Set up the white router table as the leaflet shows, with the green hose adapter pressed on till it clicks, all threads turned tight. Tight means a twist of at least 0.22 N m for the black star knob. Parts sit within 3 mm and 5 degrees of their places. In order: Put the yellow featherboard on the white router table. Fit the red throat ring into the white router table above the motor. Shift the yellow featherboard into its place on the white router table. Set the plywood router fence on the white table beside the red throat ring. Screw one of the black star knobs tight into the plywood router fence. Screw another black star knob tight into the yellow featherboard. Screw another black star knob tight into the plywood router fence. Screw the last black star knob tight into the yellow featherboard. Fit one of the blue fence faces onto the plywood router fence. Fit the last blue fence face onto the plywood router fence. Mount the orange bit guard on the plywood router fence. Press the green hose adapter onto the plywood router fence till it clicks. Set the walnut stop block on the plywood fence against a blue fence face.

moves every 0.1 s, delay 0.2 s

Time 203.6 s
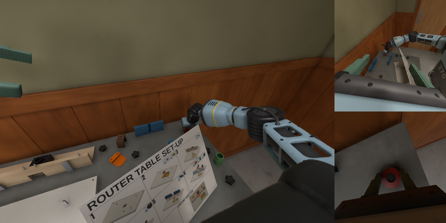C536 R538647404494594534599500517051e579566326 L437516305575540553549520415110e367558242

R500461500
R501456500
R501452500e508474500
R500451500e507473500
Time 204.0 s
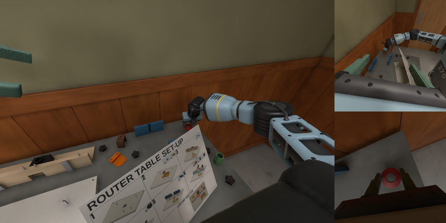C536 R538631404494594534599500517051e583558326 L437516305575540553549520415110e367558242

R500455500
R501463499499500499500
R500469501
R500480501
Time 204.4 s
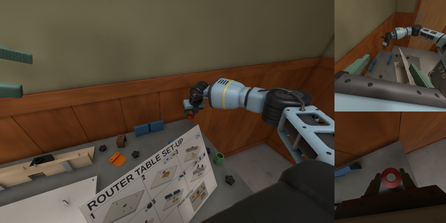C536 R538612404494594533599500516051e586548325 L437516305575540553549520415110e367558242

R500492500
R500497500
hold
hold
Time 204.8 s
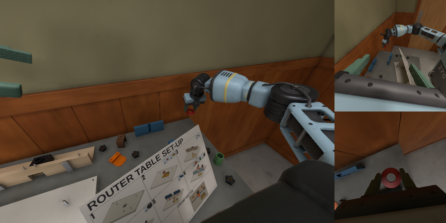C536 R538606404495594533599500516051e586546325 L437516305575540553549520415110e367558242

hold
B499502501
B498504502
B496507502
B494511503
B493514504
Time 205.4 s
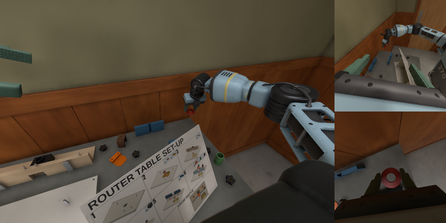C536 R538607404494594533599500517051e586546324 L437516305575540553549520415110e367558241

B492516506
B490519507
B488522507
R499499499 B487524508
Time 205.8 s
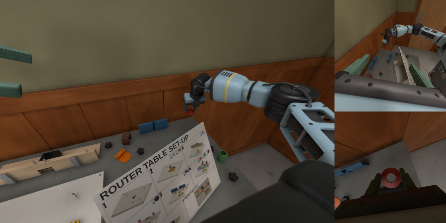C536 R538607404494594533599500517051e585546324 L437516305575540553549520415110e366558241

B486526509
B485528510
B484531510
B483533511
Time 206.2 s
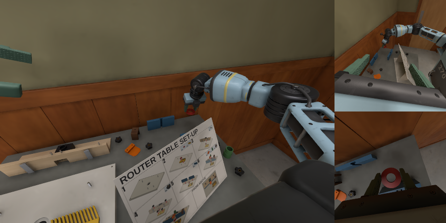C536 R538606404495594533599500517051e584546324 L437516305575540553549520415110e366558240

B482534511
B481535512
B481536512
B480537513
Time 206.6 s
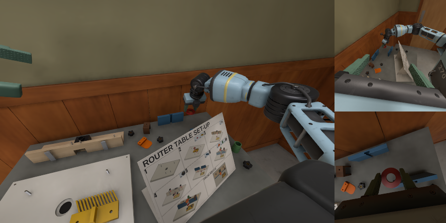C536 R538606404495594533599500517051e584546324 L437516305575540553549520415110e366558240

B480538513
B479539513
B480539513
B480539513
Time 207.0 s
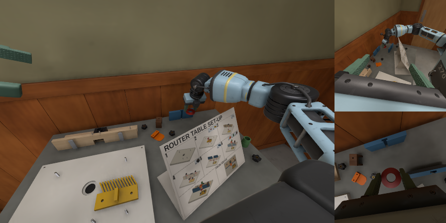C536 R538607404495594533599500517051e584546323 L437516305575540553549520415110e365558240

B480538513
B479538513
B480538513
B481536512
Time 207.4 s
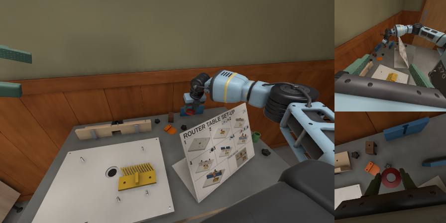C536 R538607404495594533599500516051e584546323 L437516305575540553549520415110e366558239

B481535511
B482534511
B483532511
B484530511
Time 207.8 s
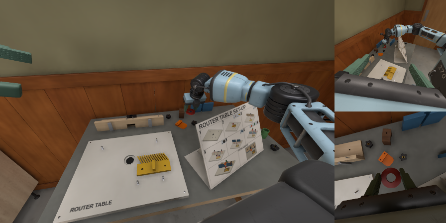C536 R538607404495594533599500516051e584546324 L437516305575540553549520415110e366558240

B485528510
B486526508
B488524507
B489521507
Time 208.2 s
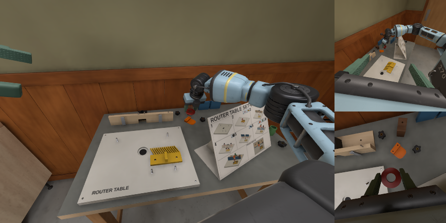C536 R538606404495594533599500516051e585546324 L437516305575539553549520415110e366558241

B490518507
B492516506
B493513504
B495510503
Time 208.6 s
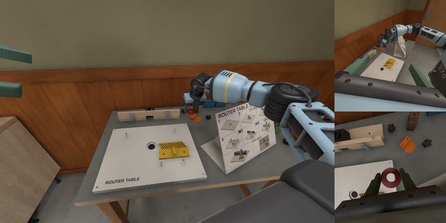C536 R538606404495594533599500516051e586546325 L437516305575539553549520415110e367558241

B497507502
B498504502
hold
hold
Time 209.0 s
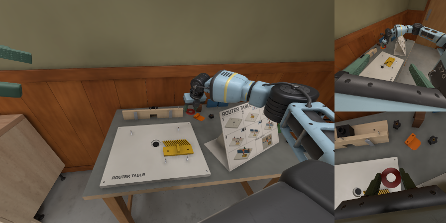C536 R538606404495594533599500516051e586546325 L437516305575539553549520415110e367558242

hold
hold
hold
R490505493502495499500
